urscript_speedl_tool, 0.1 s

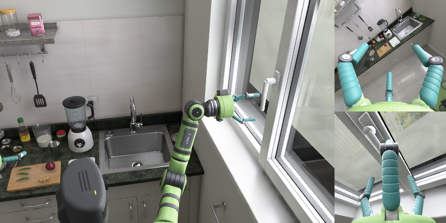R 322 569 1028, 98 -1 20, 19 -1 -98, 102. L -500 608 785, 7 39 92, 100 0 -7, 102. Camera 2173, 0 51 86, 100 0 0

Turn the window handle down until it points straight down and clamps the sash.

speedl(in_tool([0.000, 0.000, -0.143, 0.00, 0.00, 0.00]), a=5) # right
rq_move(0) # right
speedl(in_tool([0.000, 0.000, 0.000, 0.00, 0.00, 0.00]), a=5) # left
rq_move(0) # left
